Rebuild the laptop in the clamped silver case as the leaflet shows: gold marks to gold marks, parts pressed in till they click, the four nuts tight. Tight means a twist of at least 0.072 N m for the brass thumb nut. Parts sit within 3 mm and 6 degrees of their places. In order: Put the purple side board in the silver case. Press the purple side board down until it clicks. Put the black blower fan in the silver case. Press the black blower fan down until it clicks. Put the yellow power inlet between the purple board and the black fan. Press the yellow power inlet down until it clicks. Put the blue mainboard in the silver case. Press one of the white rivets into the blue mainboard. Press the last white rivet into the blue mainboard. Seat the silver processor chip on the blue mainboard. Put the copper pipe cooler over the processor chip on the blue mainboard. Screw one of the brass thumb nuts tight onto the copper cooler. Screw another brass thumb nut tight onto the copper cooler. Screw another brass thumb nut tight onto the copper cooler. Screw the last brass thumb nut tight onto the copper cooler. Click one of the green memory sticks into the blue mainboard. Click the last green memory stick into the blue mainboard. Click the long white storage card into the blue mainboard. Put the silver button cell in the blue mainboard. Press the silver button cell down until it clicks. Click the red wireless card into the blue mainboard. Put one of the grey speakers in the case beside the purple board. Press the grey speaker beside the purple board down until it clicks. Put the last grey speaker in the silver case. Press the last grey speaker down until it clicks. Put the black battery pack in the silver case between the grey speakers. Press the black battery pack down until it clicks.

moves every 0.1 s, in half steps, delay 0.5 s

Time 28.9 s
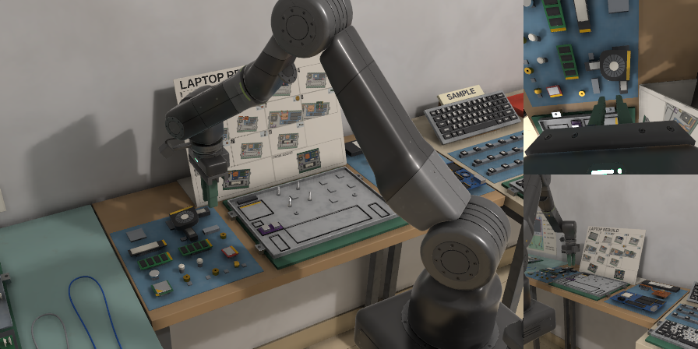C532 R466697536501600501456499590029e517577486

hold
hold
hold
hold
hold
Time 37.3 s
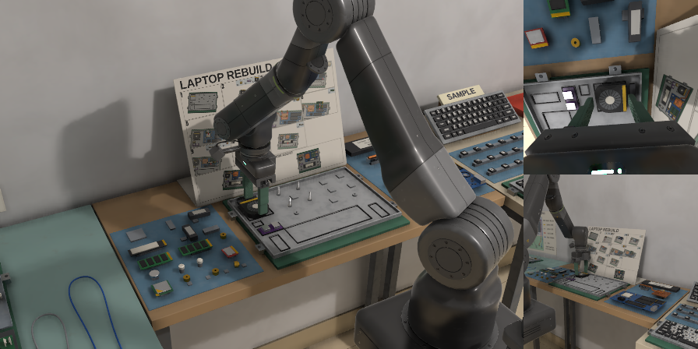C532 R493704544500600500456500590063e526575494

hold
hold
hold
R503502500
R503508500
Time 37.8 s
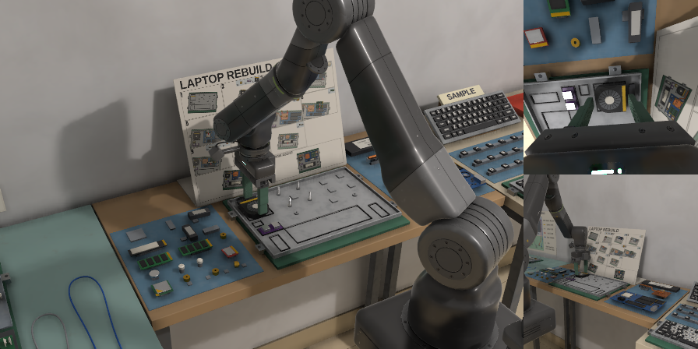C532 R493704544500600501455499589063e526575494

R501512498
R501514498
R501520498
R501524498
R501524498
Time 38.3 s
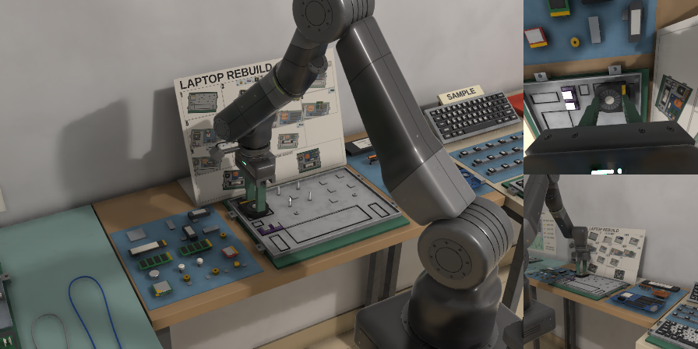C532 R493704544500600500455500589040e526575494

R501522498
R501512498
R501504498
R501502498
hold
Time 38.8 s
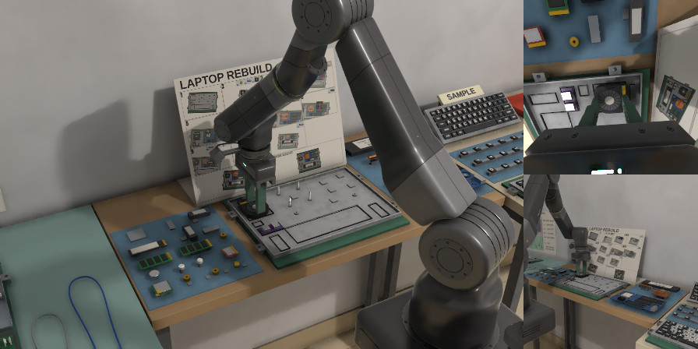C532 R493705544500600500455500589040e525575494

hold
R504484501500502500500
R513468507500506500500
R539468528502518501500
R568482549500530500490
R583494560500536500500
R586498562500538500500
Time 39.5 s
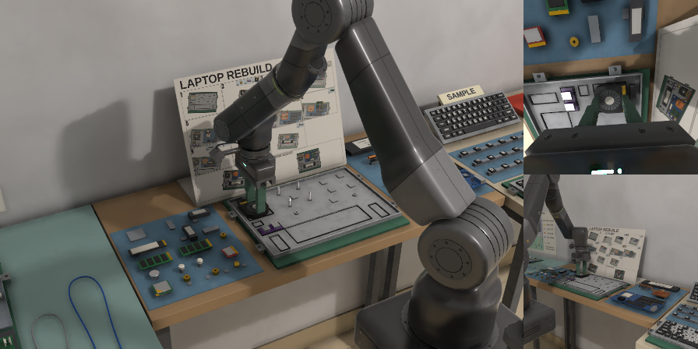C532 R493705544500600500455500589040e525575494

R587498561500538500500
R586498562500538500500
R586498562501540498500
R586498562501540498500
R586498562502538501500
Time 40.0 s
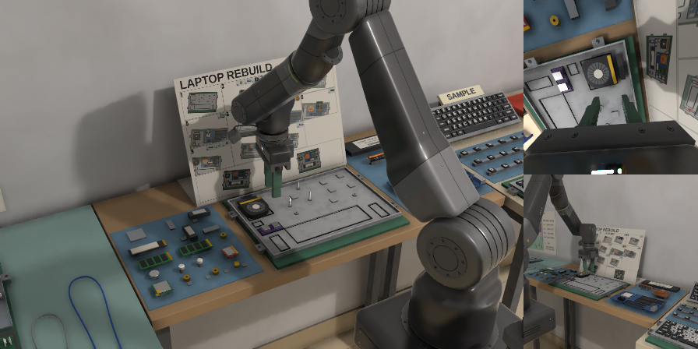C532 R505700553500600500474500597030e534573498

R586500562500538500500
R586498562501538498500
R586498562501538498500
R584498561500538500500
R584498561500540500500
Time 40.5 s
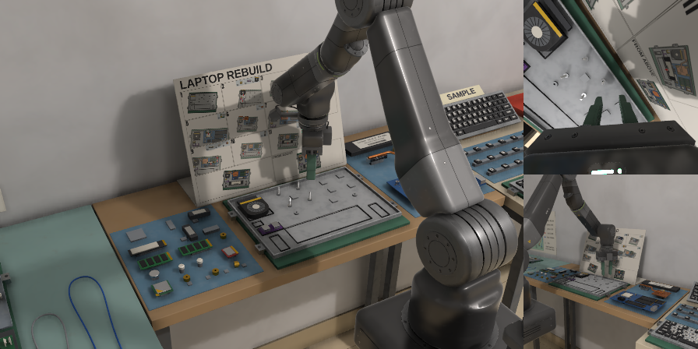C532 R529699571500600500511500599030e545574508

R586500562501540498500
R586498562501538498500
R584498561501538498500
R584498561501538498500
R583498560502538501500
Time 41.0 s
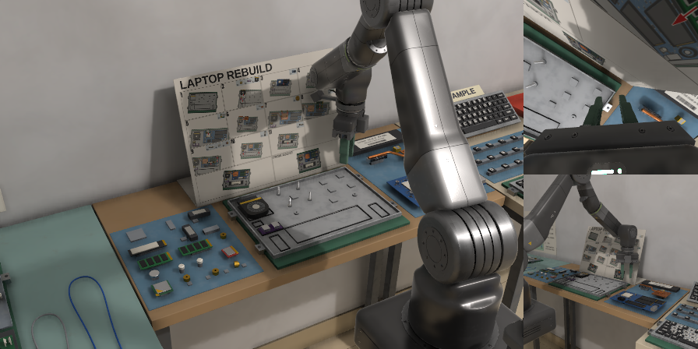C532 R552699588500600500546500589030e557579519

R578500556502536501500
R558510539501526498500
R531518522501514498500
R511514508
R503504500500502500500
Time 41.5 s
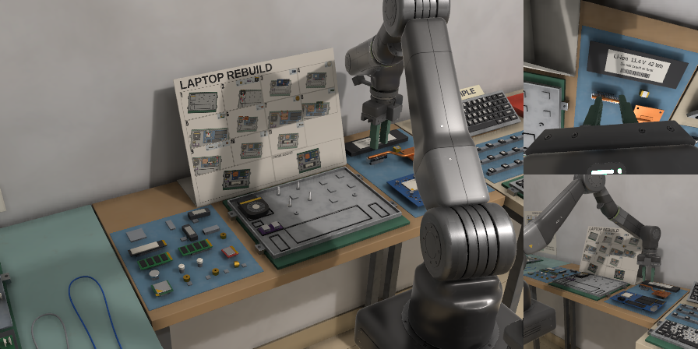C532 R575699605500600500575500566030e568587530

R500500497
hold
hold
hold
hold
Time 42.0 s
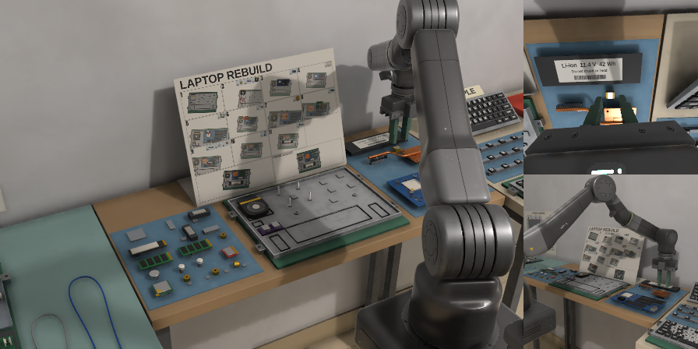C532 R588702615500600500587500550030e575595537

hold
R496498495
hold
R497496498
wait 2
R500504497500504500500
R500510497501508498500
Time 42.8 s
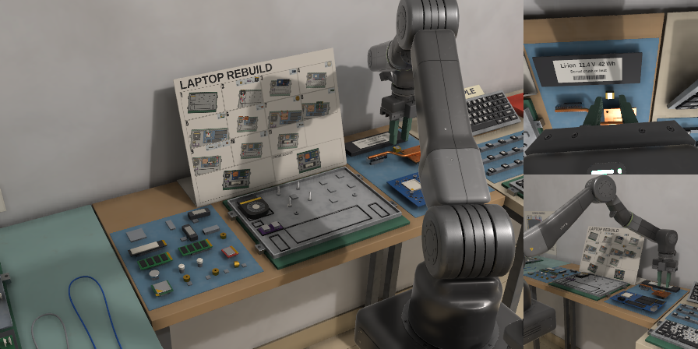C532 R588703615500600500587500549030e575596537

R500512497501508498500
R498512499500508500500
R498516499500506500500
R500520497
R500512497
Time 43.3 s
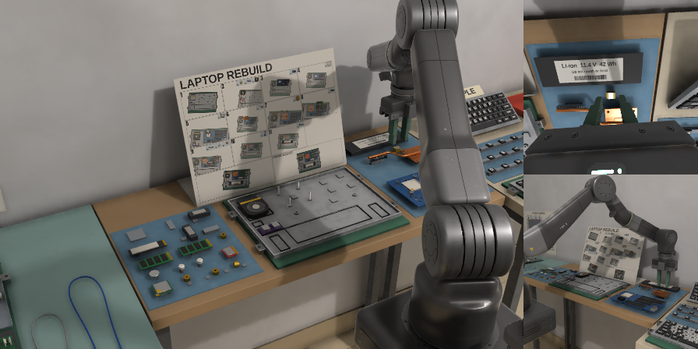C532 R588703615500600500588500548030e575596537

hold
hold
R500498497500500500470
hold
hold
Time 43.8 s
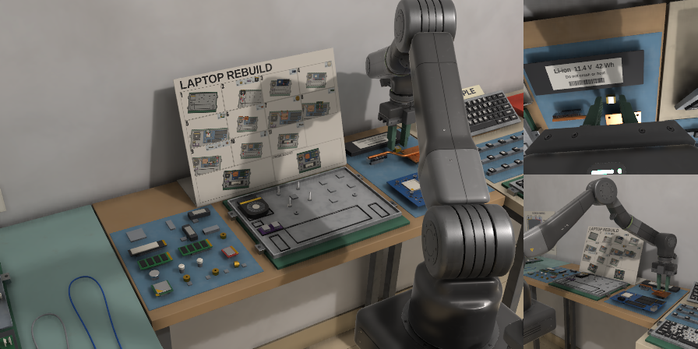C532 R588707615501600500590500543030e575598538

hold
hold
hold
hold
hold
R498480499
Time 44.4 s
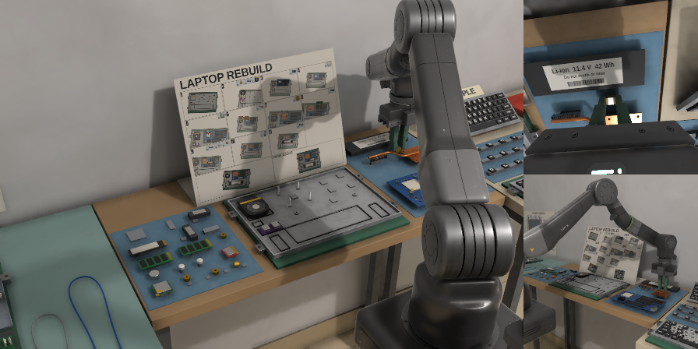C532 R588708615501600500590500543017e575598539

R496462495
R483450483
R465450467
R441466448
R426488432
R417498423
R417498423
R417498423
R416498425
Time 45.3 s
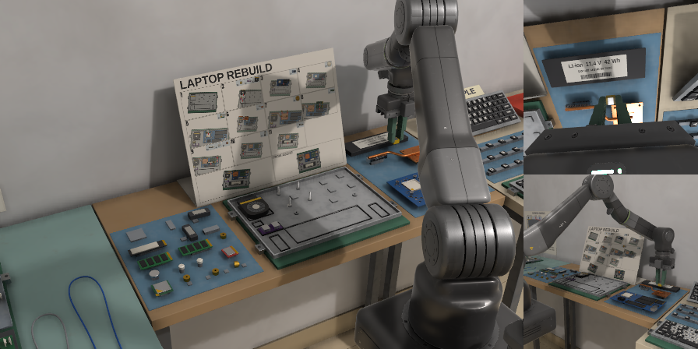C532 R584699612501600500590500543017e573591534

R418498426
R419498424499498502500
R419498424
R419498424
R418498426
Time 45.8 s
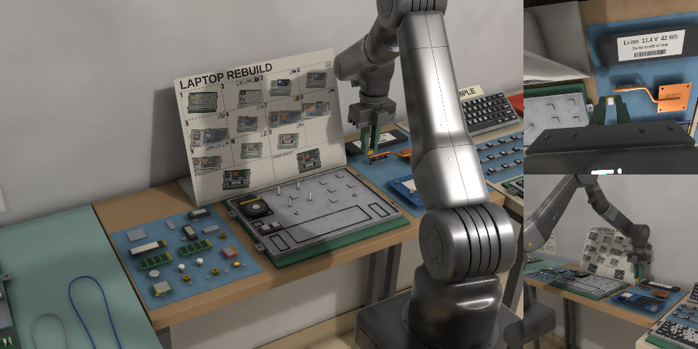C532 R563698592501600500590499543017e562579521

R418498426
R419500424
R419498424
R419498424
R419498424497498500500
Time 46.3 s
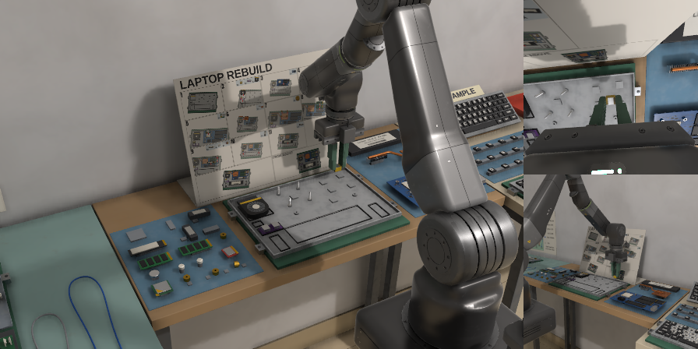C532 R540698572501600500590500544017e551572509

R418498426
R420500427
R422504427
R429510434
R454524457
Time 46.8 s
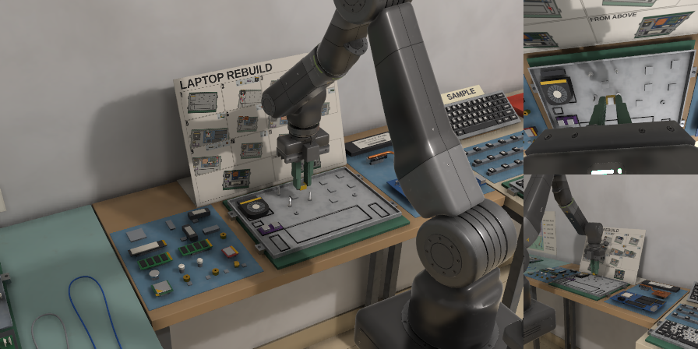C532 R518698552501600500590499544017e541569496

R483534483
R498524496
R501508498
R503500500
hold
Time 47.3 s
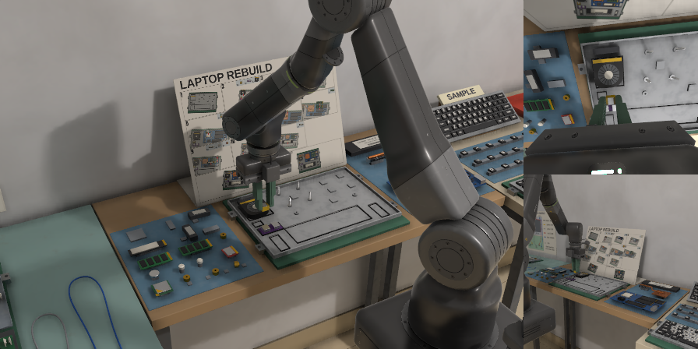C532 R498698534501600499590499545017e530568486

hold
hold
hold
hold
R503498500
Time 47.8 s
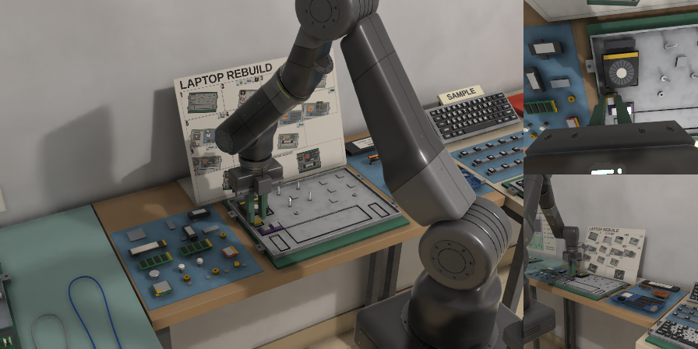C532 R494704530501600499590500545017e526571487

R504498501
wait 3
R504502498
R504506498503498500500
R504508498
R502508497
hold
R503502500499500502510
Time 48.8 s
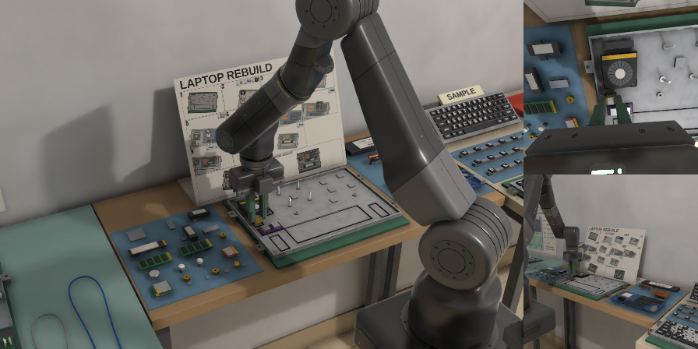C532 R494704531501600499590500545017e527571487

R503502500499500502505
hold
hold
hold
R501494498
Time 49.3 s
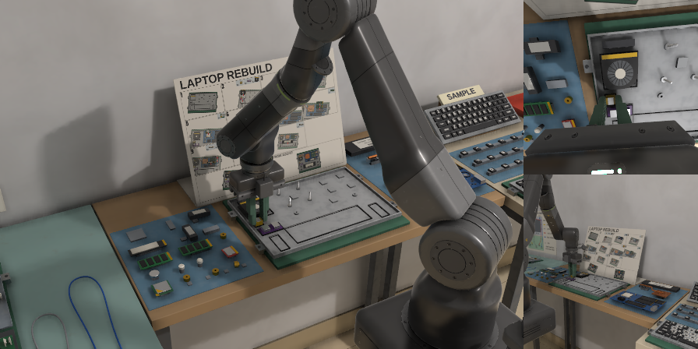C532 R494706530501600500589499545017e526572487

R501490498
R501488498
R503488500
R503490500
R501494498503502500500
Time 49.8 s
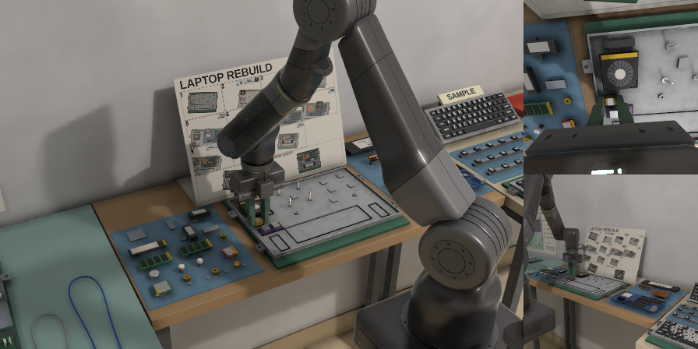C532 R494706530500600499589500545022e526572487

R501498498
R501498498500500500500
hold
R503498500500500500485
hold
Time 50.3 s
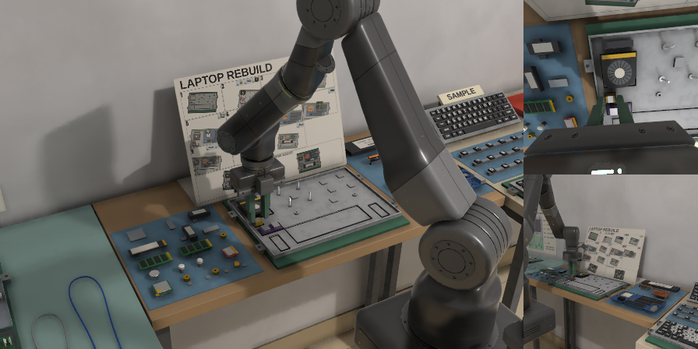C532 R494704530500600499589500545022e527571487

hold
hold
hold
hold
R501502498
R501506498
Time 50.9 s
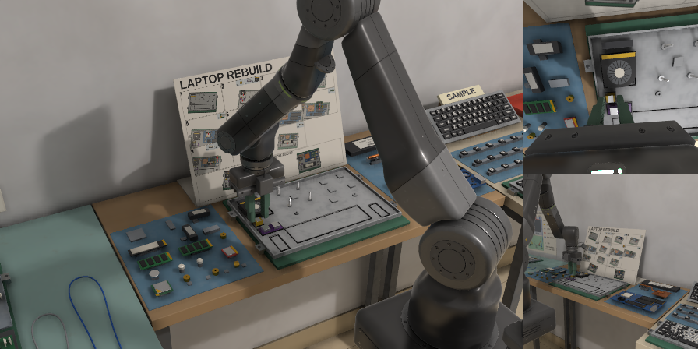C532 R494704530501600500589499545022e527570486

R503510500
R503510500
R503514500
R503520500
R503520500
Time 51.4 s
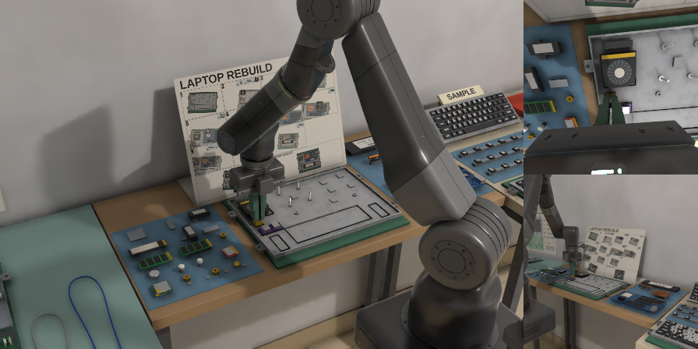C532 R494704530501600500589499545003e527571486

hold
R503514500
R503506500
R503500500
hold
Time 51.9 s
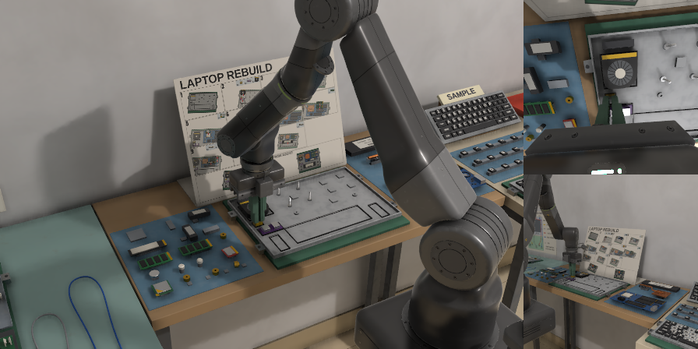C532 R494705530500600500589500545003e526571487

hold
R506484499
R512468501500496500500
R539464508500482500500
R571474514500470500529
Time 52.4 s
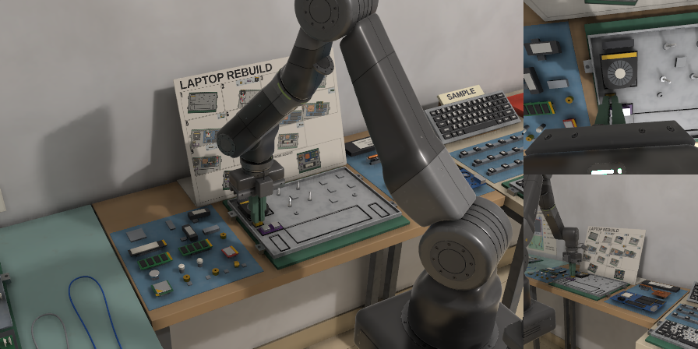C532 R494705530501600500589499545004e526571487

R592484520500462500500
R601494521500456500500
R602498522500454500500
R604498521500454500500
R604498521500456500500
R602498522501456498500
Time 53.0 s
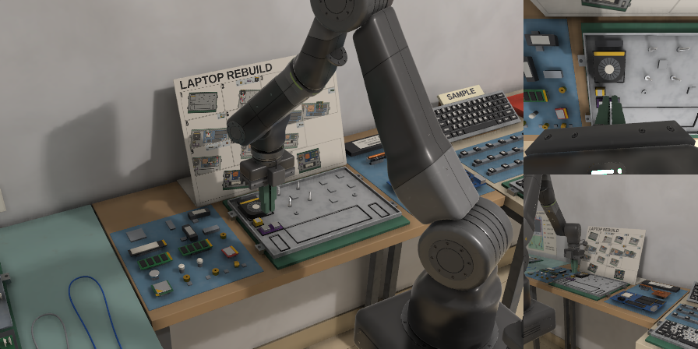C532 R502699532501600500583499555003e533567485

R602498522501454498500
R604500521501454498500
R604500523501454498500
R602498522501454498500
R602498522501456498500
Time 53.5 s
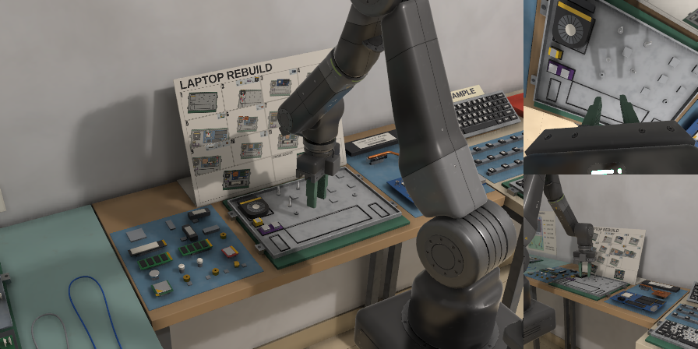C532 R530698538500600500553501585032e547563489

R602498522501456498500
R602498522501454498500
R602498522500454497500
R601498524500456497500
R595500522500458500500
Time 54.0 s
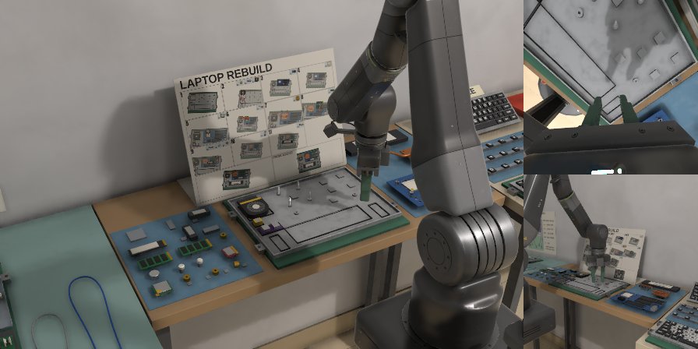C532 R558698545500600500513500599032e560561494

R571506514500468500500
R545510510501480498500
R519508504
R504504501
hold
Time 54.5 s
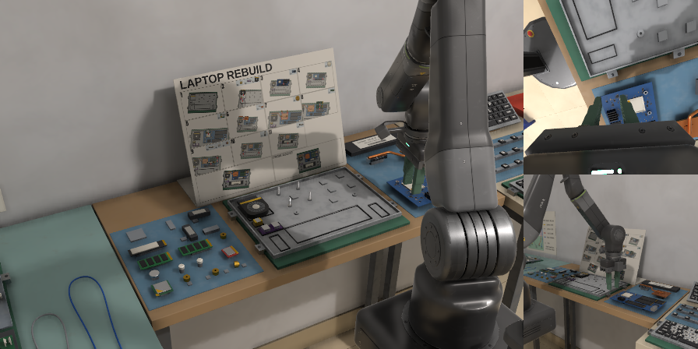C532 R586698551500600500471500596032e574563500

R498500499
hold
hold
hold
hold
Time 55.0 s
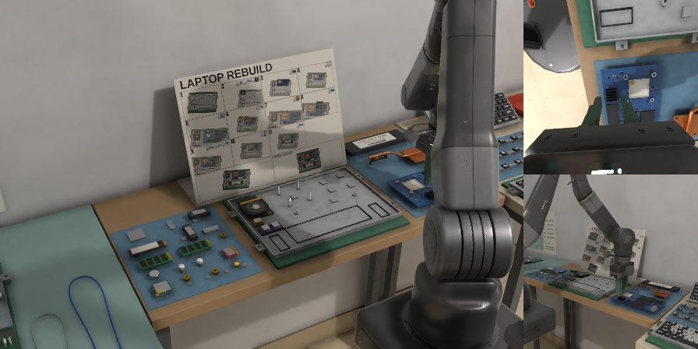C532 R597700553500600500455500589032e580565504

hold
R497498498500498500500
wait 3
R500510500
R500522500
R500526500
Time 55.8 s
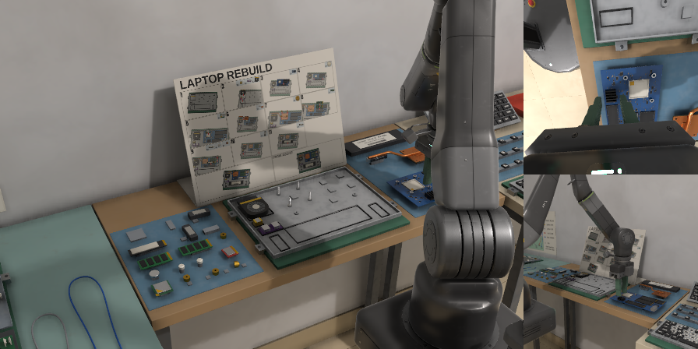C532 R596700553500600500455500589032e579565504

R500522497
R500512497
R500504497
hold
R500498497500500500467
hold
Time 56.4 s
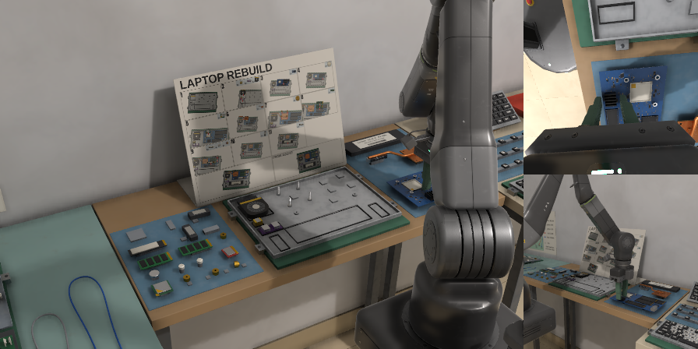C532 R596704554500600500455500589032e579567507

hold
hold
hold
hold
hold
hold
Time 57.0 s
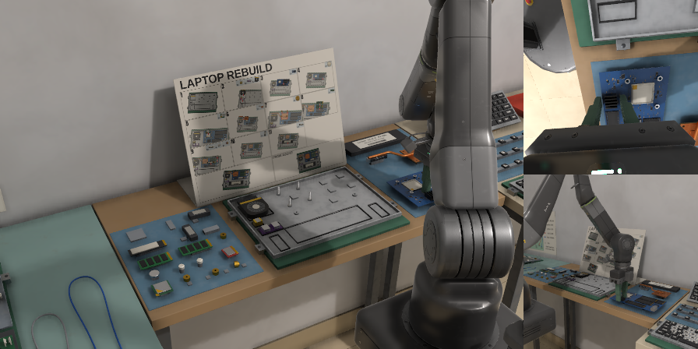C532 R596705553500600500455500589031e579568508

R498482499
R491464499
R462460495
R431466490
R408480488
R395492485
R392498486
R392498486
